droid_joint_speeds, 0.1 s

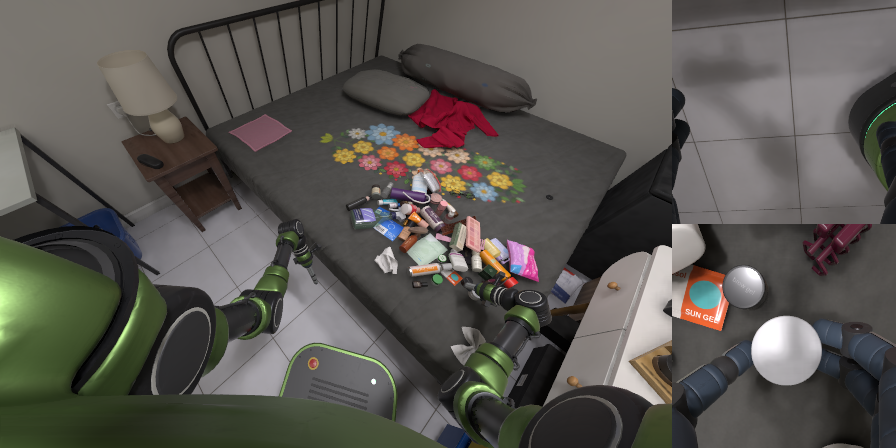R joints 38 6 81 45 -85 59, 515 -434 66, 36 -11 -93, -31 -95 0, 36, tips 0 -26 144, 12 27 146, -12 27 146. L joints 10 13 63 24 -106 36, 483 247 -7, 5 0 -100, -69 -73 -3, 126, tips 0 75 145, 12 -74 147, -12 -74 147. Torso joints 453. Base. Camera 103 17 947, 55 14 -82, 25 -97 0

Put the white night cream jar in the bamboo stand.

[0.34, -0.02, 0.64, 0.05, -0.38, 0.62, 0.83, 0.000, 0.000, 0.000, 0.000, 0.000, 0.000, 0.000, 0.000, 0.000, 0.00, 0.00, 0.00, 0.00, 0.00, 0.00, 0.00, 0.000, 0.000, 0.000, 0.000, 0.000, 0.000, 0.000, 0.000, 0.000, 0.000, 0.000, 0.000, 0.00]
